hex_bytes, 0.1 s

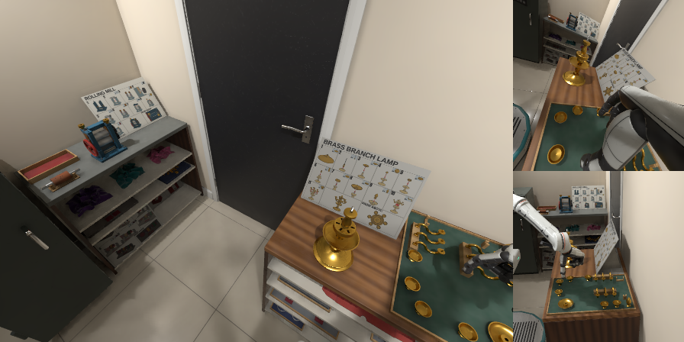R 642 640 239, -14 99 -5, -48 -3 87, 66, tips 21 6 176, 22 126 178, 9 62 105, -14 57 94, -31 55 85. Base. Camera 1591, 0 66 75, 100 0 0

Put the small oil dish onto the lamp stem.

7A37068857F280C868835800800800800800800800800800800800800800800800800800800
